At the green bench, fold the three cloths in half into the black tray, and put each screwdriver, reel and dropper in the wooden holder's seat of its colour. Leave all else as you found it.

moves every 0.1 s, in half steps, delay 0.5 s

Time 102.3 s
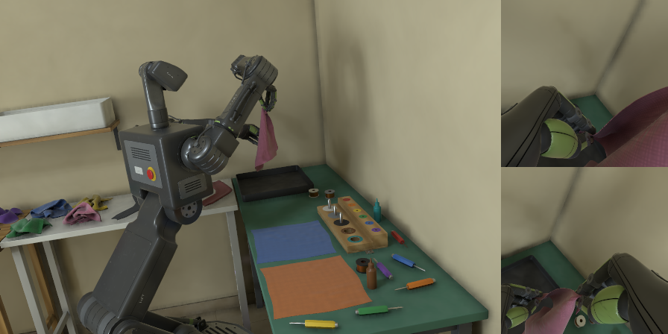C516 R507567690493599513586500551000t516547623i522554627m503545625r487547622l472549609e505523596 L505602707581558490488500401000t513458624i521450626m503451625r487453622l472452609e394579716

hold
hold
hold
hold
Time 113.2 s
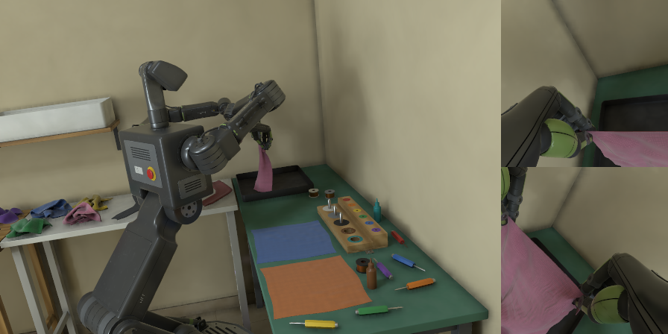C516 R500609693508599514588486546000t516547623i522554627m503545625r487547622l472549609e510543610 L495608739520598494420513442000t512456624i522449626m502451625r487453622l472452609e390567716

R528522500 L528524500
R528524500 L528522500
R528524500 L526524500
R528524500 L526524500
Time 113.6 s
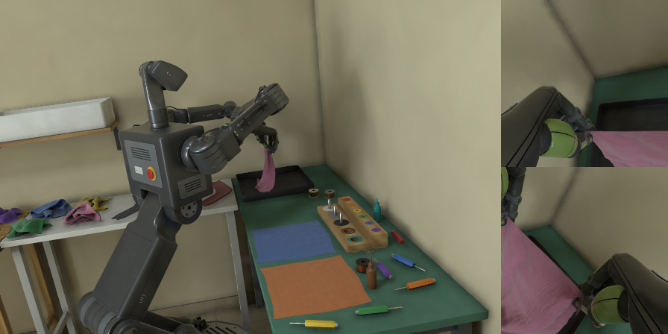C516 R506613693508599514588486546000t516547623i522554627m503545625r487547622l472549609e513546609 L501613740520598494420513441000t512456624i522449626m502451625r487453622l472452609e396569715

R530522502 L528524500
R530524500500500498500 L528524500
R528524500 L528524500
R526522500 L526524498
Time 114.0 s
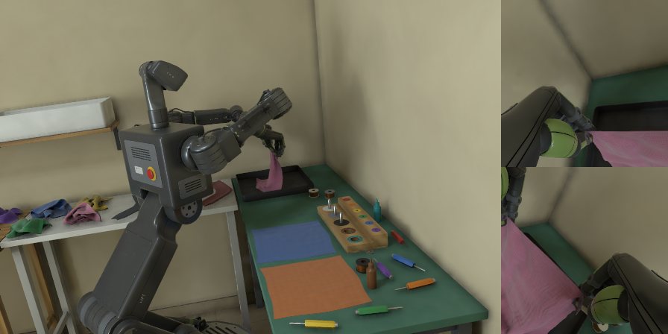C516 R513619694508599514588486546000t516547623i522554627m503545625r487547622l472549609e515550608 L508619741520598494420513442000t512456624i522449626m502451625r487453622l472452609e403572714

R524520500 L524520498
R522516500 L520516500
R516510498 L514512498
R508506498 L508504498
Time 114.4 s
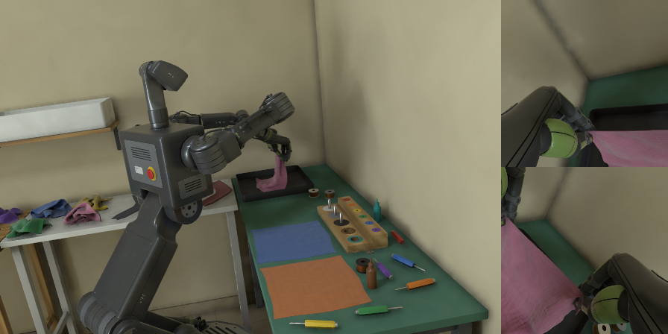C516 R519625695509599514588486546000t516547623i522554627m503545625r487547622l472549609e517554608 L514625741520598494420513442000t512456624i522449626m502451625r487453622l472452609e410575712

L502500498500500500500
hold
hold
hold
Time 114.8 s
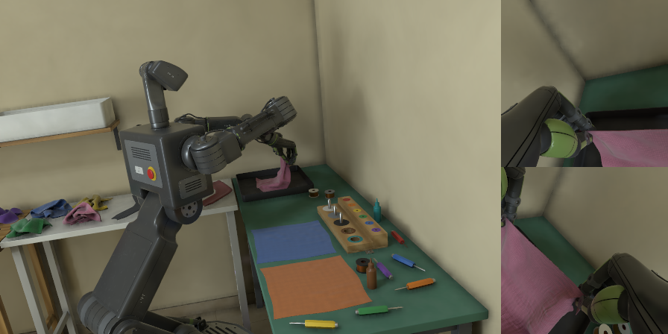C516 R525630695509599514588486546000t516547623i522554627m503545625r487547622l472549609e518557608 L519630742520598494420513442000t512456624i522449626m502451625r487453622l472452609e416578709

R500498498
hold
R500496498 L500494498
R502492498 L502492498
R506488498 L502488496
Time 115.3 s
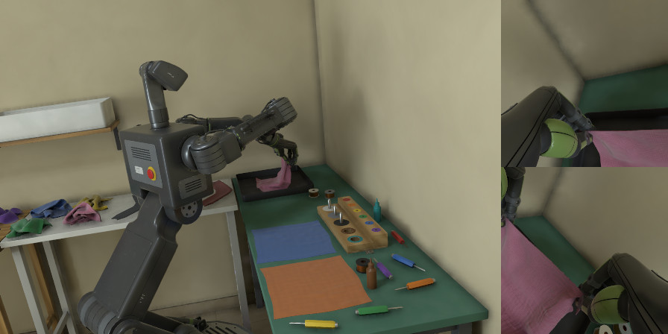C516 R525631696509599514588486546000t516547623i522553627m503545625r487547622l472549609e519558608 L520631742520598494420513441000t512456624i522449626m502451625r487453622l472452609e418579708

R508484496 L504484496
R508480498 L506482498
R510478498 L506480498
R512478498 L506478498
R512478498 L506478498
R510478498 L506480498
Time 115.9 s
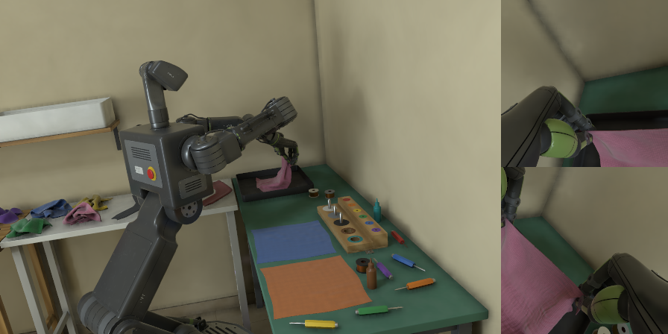C516 R526629696509599514588486546000t516547623i522553627m503545625r487547622l472549609e519558608 L520629742520598494420513442000t512456624i522449626m502451625r487453622l472452609e418579708

R510478498 L506480498
R508480498 L506482498
R506484498 L504484498
R506488498 L502488498
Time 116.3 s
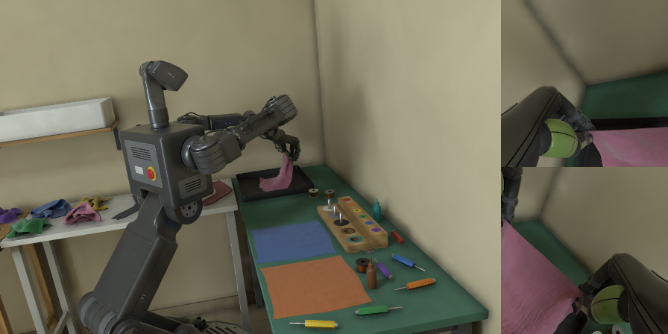C516 R529625696509599514588486546000t516547623i522554627m503545625r487547622l472549609e519556606 L522625742520598494420513442000t512456624i522449626m502451625r487453622l472452609e420577707

R504490498 L500490498
hold
hold
hold
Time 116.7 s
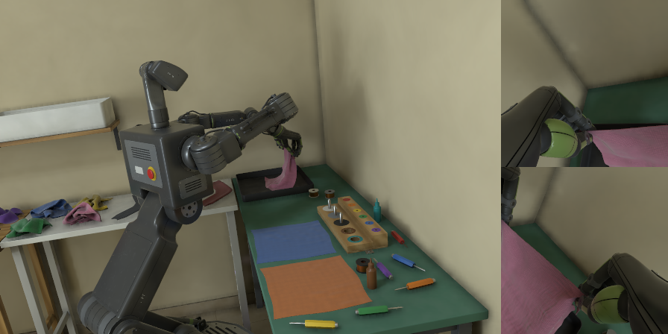C516 R531621696509599514588486546000t516547623i522554627m503545625r487547622l472549609e520554605 L524622742520598494420513442000t512456624i522449626m502451625r487453622l472452609e422576706

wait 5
R498496498 L496498496
R494494498 L492494496
R488492496 L490490496
R484490496 L486486496
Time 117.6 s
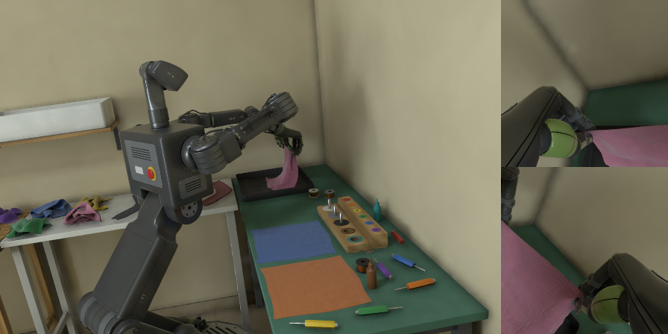C516 R532620696509599514588486546000t516547623i522554627m503545625r487547622l472549609e520554605 L524621742520598494420513442000t512456624i522449626m502451625r487453622l472452609e423575706

R480488494 L480484496
R474486494 L476480494
R470484496 L474478494
R470484494 L472476494
R470484494 L472478494
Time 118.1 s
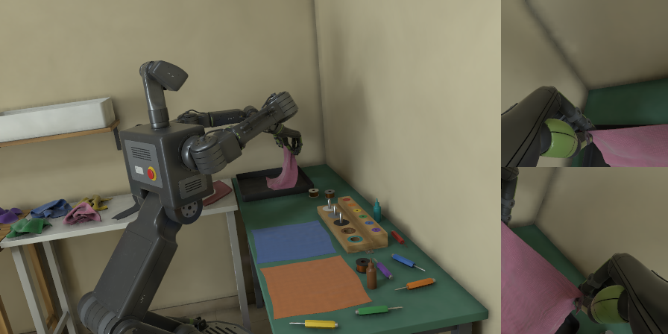C516 R530619696509599514588486546000t516547623i522553627m503545625r487547622l472549609e519553605 L523620742520598494420513442000t512456624i522449626m502451625r487453622l472452609e421575707

R468482494 L472476494
R468482494 L472476494
R470482494 L472476494
R470484494 L472476494
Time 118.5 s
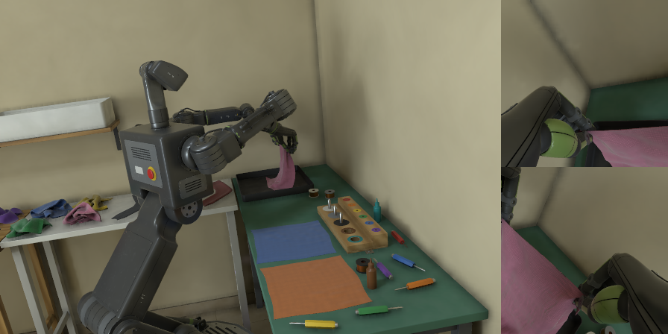C516 R525616695509599515588486546000t516547623i522553627m503545625r487547622l472549609e518551605 L518616742520598494420513441000t512456624i522449626m502451625r487453622l472452609e415572710

R468484496 L472476494
R468484494 L472478492
R468486494 L470480492
R470488494 L470480494
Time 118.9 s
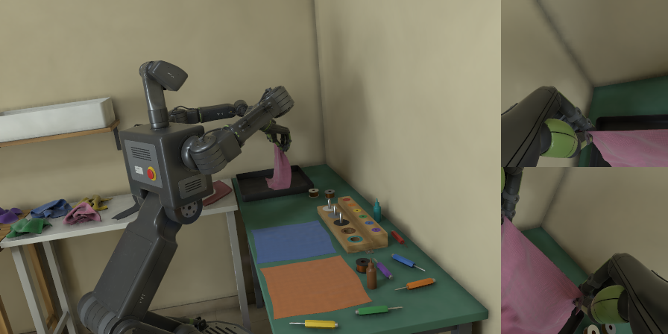C516 R518613695509599514588486546000t516547623i522553627m503545625r487547622l472549609e517548606 L512612741520598494420513441000t512456624i522449626m502451625r487453622l472452609e408570712

R468492494 L470480494
R468494494 L470482492
R468496494 L468484492
R468496494 L468484492
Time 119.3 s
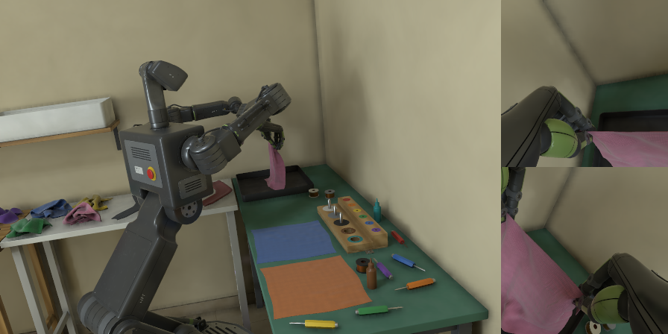C516 R511610694509599514588486546000t516547623i522553627m503545625r487547622l472549609e514546607 L506608740520598494420513441000t512456624i522449626m502451625r487453622l472452609e402567714

R468498494 L468484494
R468498494 L468486494e468488500
R468498494 L470486492e472490500
R470498494 L472484492
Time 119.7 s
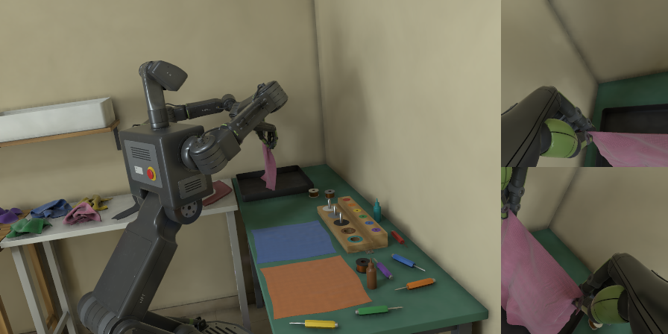C516 R504608693509599514588486546000t516547623i522553627m503545625r487547622l472549609e512544609 L499604739520598494420513441000t512456624i522449626m502451625r487453622l472452609e395566715

R474498494 L474486494
R476498496 L478488494
R482498496 L484492494
R490498496 L488494496
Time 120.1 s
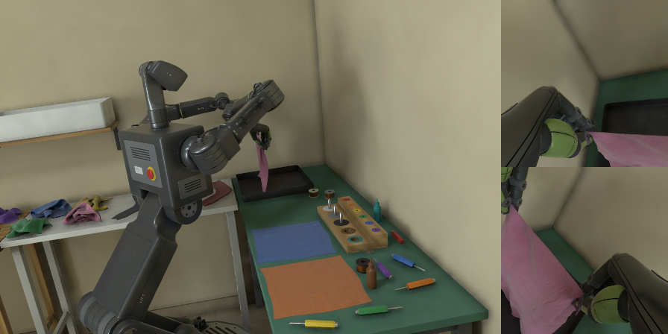C516 R497608693509599514588486546000t516547623i522553627m503545625r487547622l472549609e509543611 L492601739520598494420513441000t512456624i522449626m502451625r487453622l472452609e387564716

R496498496 L492496496
R498498496
R498498498 L500496498
L500496498
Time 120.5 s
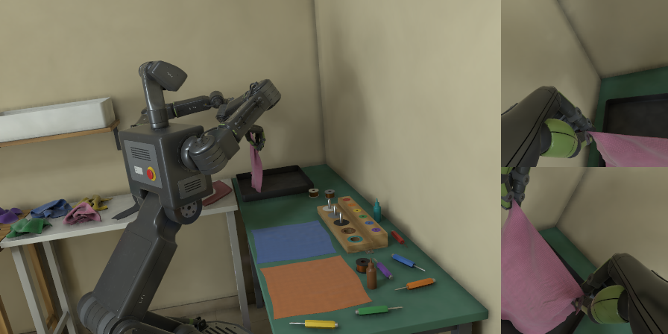C516 R491608692509599514588486546000t516547623i522553627m503545625r487547622l472549609e507542613 L486599737520598494420513441000t512456624i522449626m502451625r487453622l472452609e382563716

hold
hold
hold
hold
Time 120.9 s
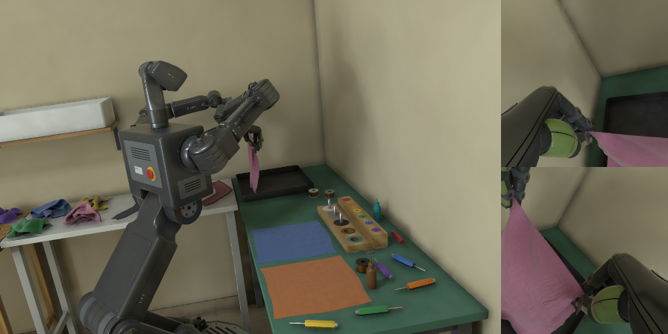C516 R490608692509599514588486546000t516547623i522553627m503545625r487547622l472549609e506542613 L484598737520598493420513441000t512456624i522449626m502451625r487453622l472452609e380563716

L502496496
hold
hold
hold
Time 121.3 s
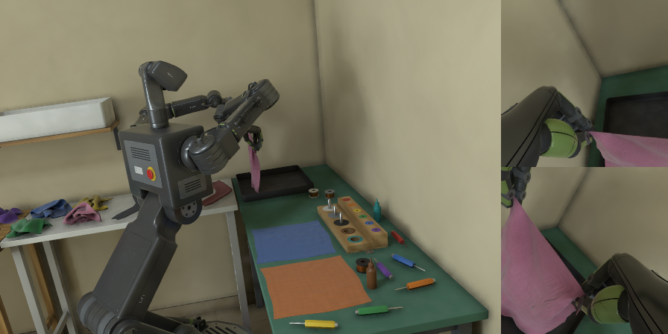C516 R490608692509599514588486546000t516547623i522553627m503545625r487547622l472549609e506542613 L484598737520598493420513441000t512456624i522449626m502451625r487453622l472452609e380563716

hold
hold
hold
hold
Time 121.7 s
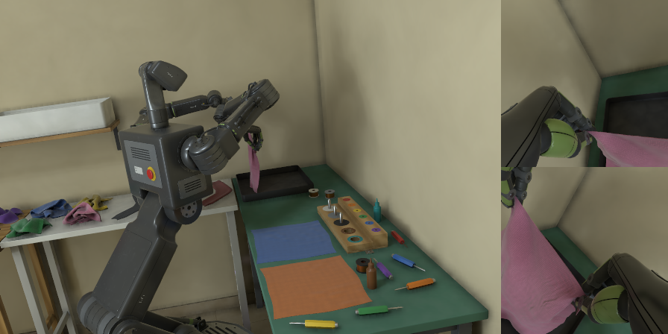C516 R490608692509599514588486546000t516547623i522553627m503545625r487547622l472549609e506542613 L485598737520598493420513441000t512456624i522449626m502451625r487453622l472452609e381563716

hold
hold
hold
R500498496 L500500496
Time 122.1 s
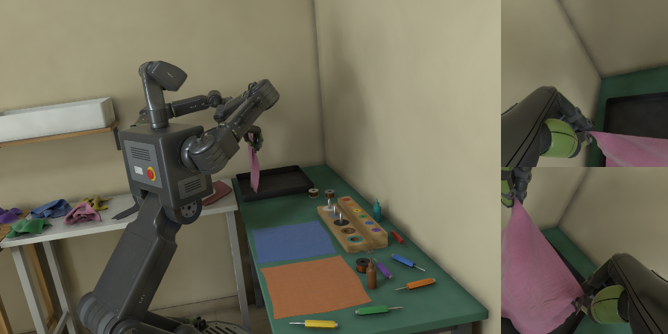C516 R490608692509599514588486546000t516547623i522553627m503545625r487547622l472549609e506542613 L485598737520598493420513441000t512456624i522449626m502451625r487453622l472452609e381563716

R502502496 L502502498
R504506498 L504506498
R506512498 L506510498
R508514498 L508514498
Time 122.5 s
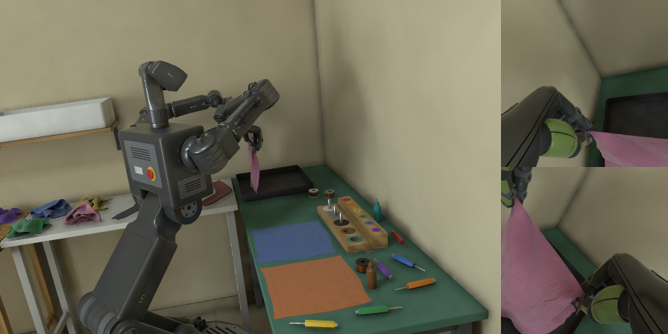C516 R490608692509599514588486546000t516547623i522553627m503545625r487547622l472549609e506542613 L485598737520598493420513442000t512456624i522449626m502451625r487453622l472452609e381563716

R512514498 L510516498
R518514498 L516516498
R522514498 L520514498
R524514500 L524514500
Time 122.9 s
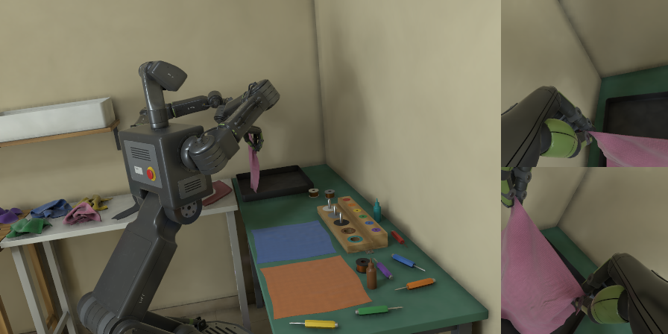C516 R490609692509599514588486546000t516547623i522553627m503545625r487547622l472549609e506543614 L485599737520598493420513442000t512456624i522449626m502451625r487453622l472452609e381564716

R526514500 L526514500
R526514500 L526514500
R526514500 L526514500
R526514500 L524514500
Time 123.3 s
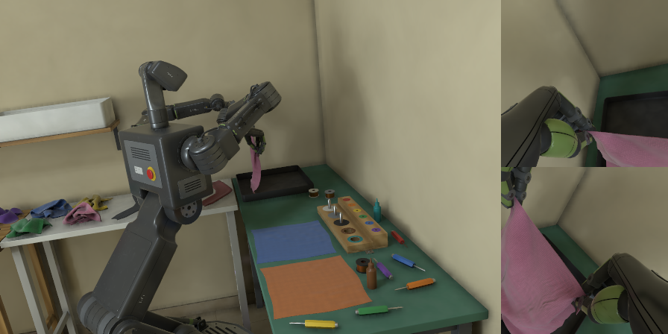C516 R493612692509599514588486546000t516547623i522553627m503545625r487547622l472549609e507545613 L488603738520598493420513442000t512456624i522449626m502451625r487453622l472452609e383565716

R526514500 L526516500
R526516500 L528518498
R528518500 L526520500
R528520500 L528520500
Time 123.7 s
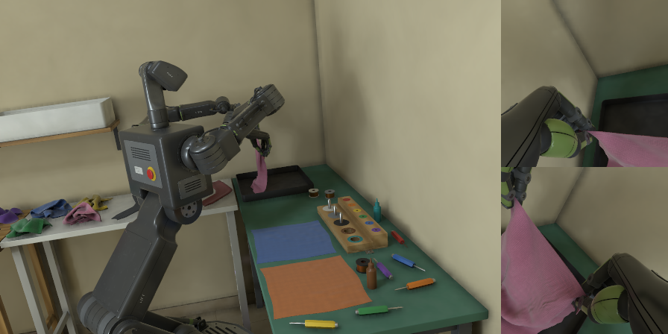C516 R498616693509599514588486546000t516547623i522553627m503545625r487547622l472549609e510547612 L493607738520598493420512442000t512456624i522449626m502451625r487453622l472452609e389566716

R528520500 L528522500
R528522500 L528524500
R526522500 L528524500
R526520500 L528524500
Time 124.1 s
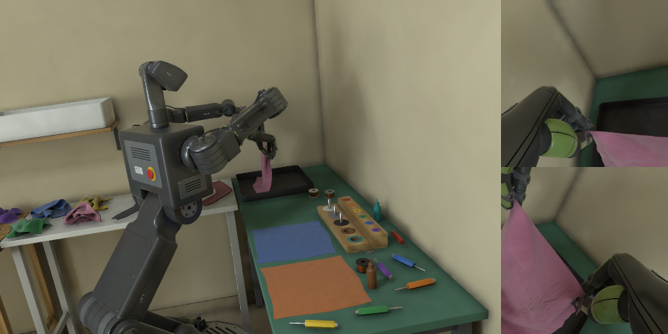C516 R504620694509599514588486546000t516547623i522553627m503545625r487547622l472549609e512550612 L499611739520598493420512442000t512456624i522449626m502451625r487453622l472452609e395568716

R528522500 L528522500
R528522500 L530522500
R528522500 L530524500
R528522500e514534494 L528524500
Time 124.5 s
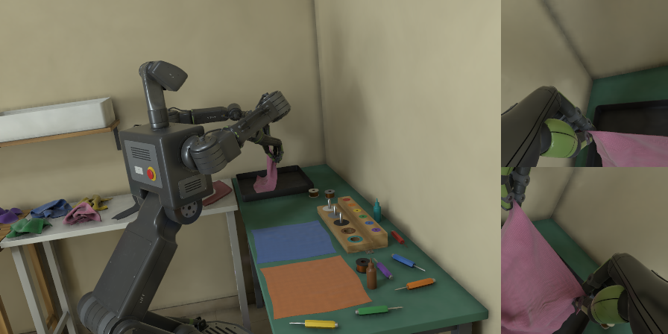C516 R511626694509599514588486546000t516547623i522553627m503545625r487547622l472549609e515554611 L506617740520598493420512442000t512456624i522449626m502451625r487453622l472452609e403572714

R526522500500498500500e514538496 L528524500
R524520500 L526522500
R522514500 L522516498
R514510498 L514512498
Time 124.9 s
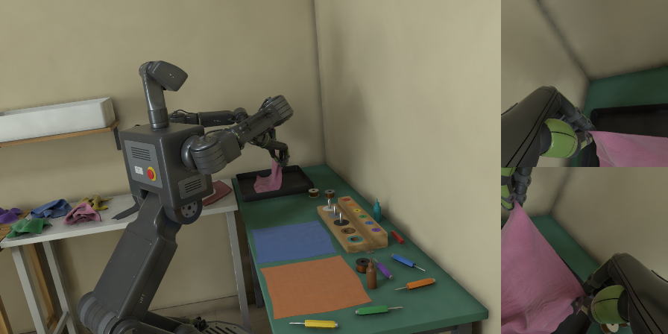C516 R516631695509599514588486546000t516547623i522553627m503545625r487547622l472549609e516557610 L512622740520598493420512442000t512456624i522449626m502451625r487453622l472452609e408574712

R508504498 L508504498
L502500498
R500498498
hold
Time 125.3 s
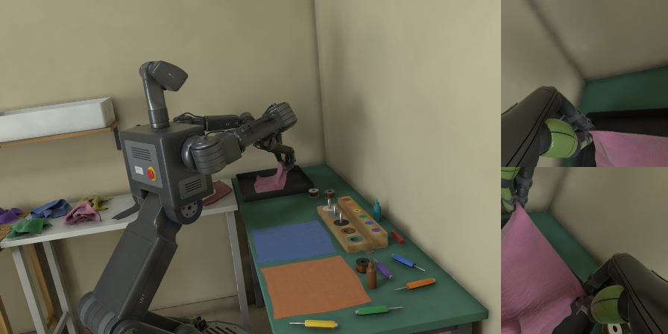C516 R522636696508599514588486546000t516547623i522553627m503545625r487547622l472549609e519563609 L519628741520598493420513442000t512456624i522449626m502451625r487453622l472452609e416578709

hold
hold
R496500498 L496498498
R492500498 L490500498
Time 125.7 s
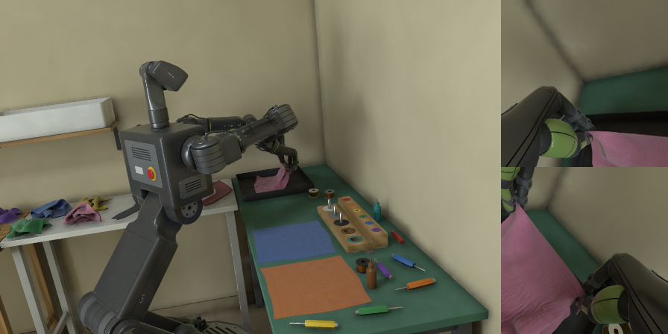C516 R525638696508599514588486546000t516547623i522553627m503545625r487547622l472549609e519564609 L521630741520598494420513442000t512456624i522449626m502451625r487453622l472452609e419579708

R484502498 L484504496
R478504500 L478508496
R474506500 L472510498
R472506498 L468510500
R470508498 L468512498
R470508500 L468512498
R472508500 L470512498
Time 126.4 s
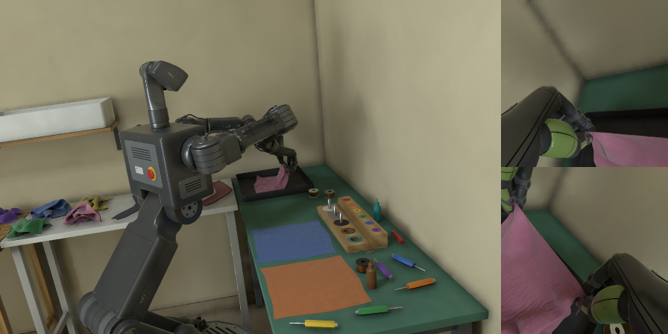C516 R523639696508599514588486546000t516547623i522553627m503545625r487547622l472549609e519565610 L519631741520598494420513441000t512456624i522449626m502451625r487453622l472452609e417579709

R472508498 L470512498
R472510498 L470514498
R474510498 L470516498
R476512498 L472518496
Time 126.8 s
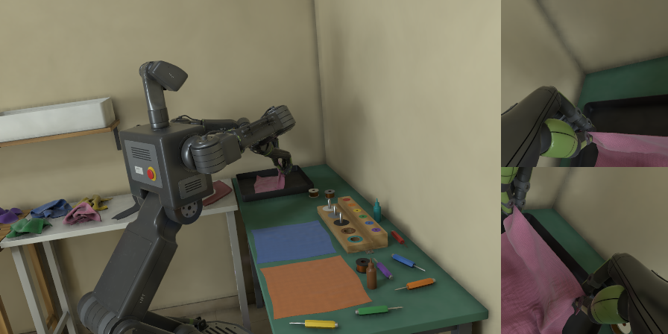C516 R517641696508599514588486546000t516547623i522553627m503545625r487547622l472549609e517566612 L513634742520598494420513441000t512456624i522449626m502451625r487453622l472452609e410580712

R476514496 L474518496
R476514496 L474520496
R478514498 L474520496
R476514498e494522506 L476520496
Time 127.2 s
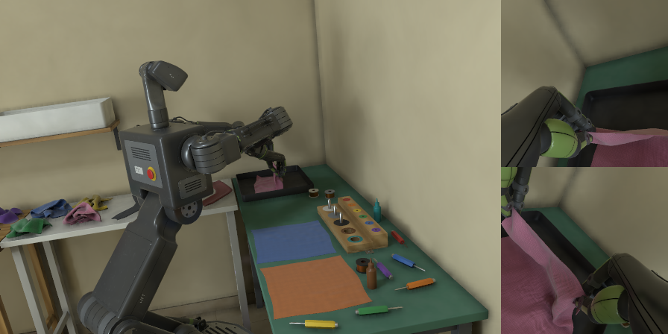C516 R511643697508599514588486546000t516547623i522553627m503545625r487547622l472549609e514567615 L506637742520598494420513441000t512456624i522449626m502451625r487453622l472452609e403581714

R476514496e498536504 L474520498e480504502
R476516496e500542502 L474520496e482502502
R478516496e496542504 L476518496
R476516498e496542500 L474522494500502500500
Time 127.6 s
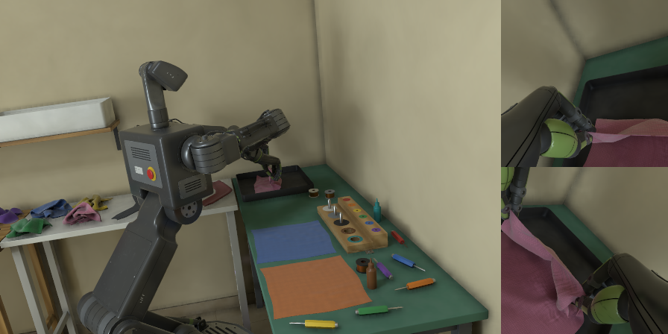C516 R505646697508599514588486546000t516547623i522553627m503545625r487547622l472549609e512569617 L500642742520598494420513441000t512456624i522449626m502451625r487453622l472452609e398583715

R476514498e492542504 L474520496
R478512498e492534502 L480516498
R480514496e494530500 L480520496
R488506498e494520502 L486506498
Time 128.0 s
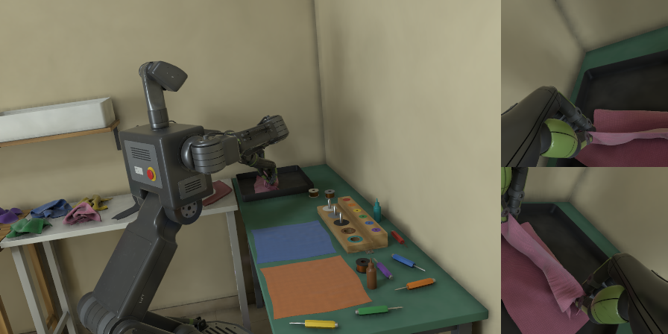C516 R500651696508599514588486546000t516547623i522553627m503545625r487547622l472549609e511578618 L494648742520598494420513441000t512456624i522449626m502451625r487453622l472452609e392585716

R492504496e496518500 L492504496
L496500496
hold
hold
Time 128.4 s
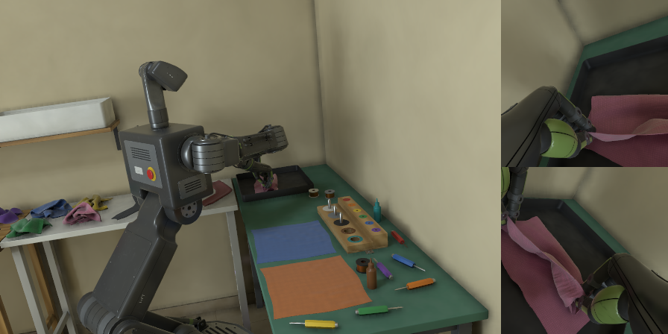C516 R495654696508599514588486546000t516547623i522553627m503545625r487547622l472549609e510584618 L489653742520598493420513442000t512456624i522449626m502451625r487453622l472452609e389586716

hold
R500498498
hold
hold
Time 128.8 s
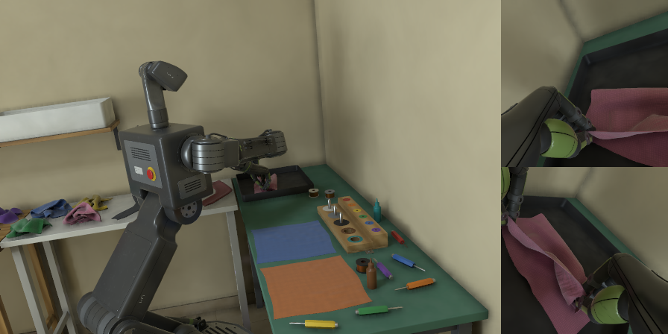C516 R493655696508599514588486546000t516547623i522553627m503545625r487547622l472549609e510588618 L487654742521598493420513442000t512456624i522449626m502451625r487453622l472452609e387586716

R502496498 L504494498
R504492498e504510494 L508490498
R508488498 L516482498
R512486496 L522476498
R516480498 L528472498
R518478498 L530468498
R518478498 L532468498
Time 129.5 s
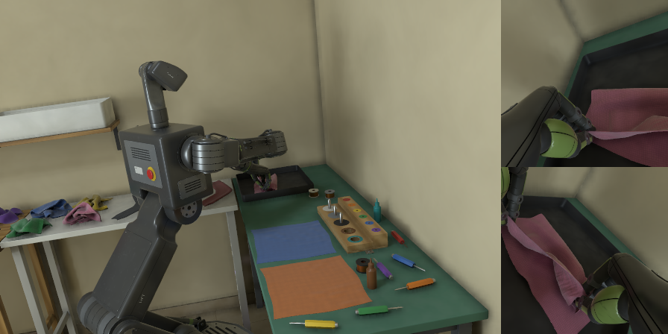C516 R494655696509599514588486546000t516547623i522553627m503545625r487547622l472549609e510588618 L487654742520598493420513442000t512456624i522449626m502451625r487453622l472452609e387586716

R518480498 L532466498
R518480496 L532468498
R518478496 L532468498
R518480498 L532470498
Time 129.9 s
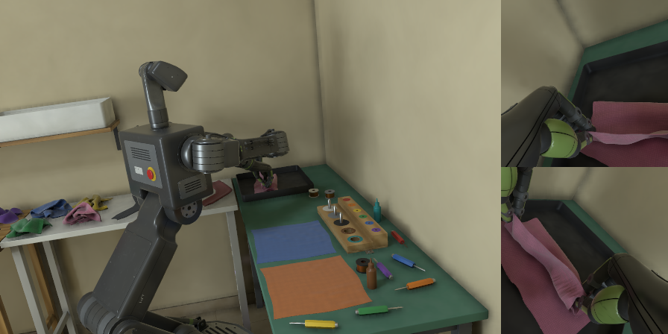C516 R497652697508599514588486546000t516547623i522553627m503545625r487547622l472549609e511587617 L493649742520598493420513442000t512456624i522449626m502451625r487453622l472452609e391585716

R520482500 L534472498
R524486500 L536476498
R526490498 L538482498
R528492498 L540486498
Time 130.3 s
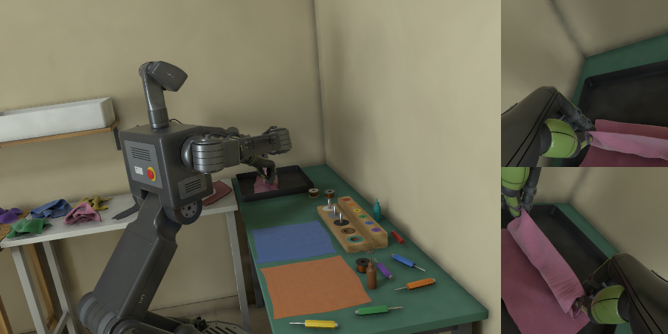C516 R501647696509599514588486546000t516547623i522553627m503545625r487547622l472549609e514585615 L500642742520598493420513442000t512456624i522449626m502451625r487453622l472452609e397582715

R530494500 L542488498
R530494500 L542488498
R530494498 L540490498
R526496498 L536490498
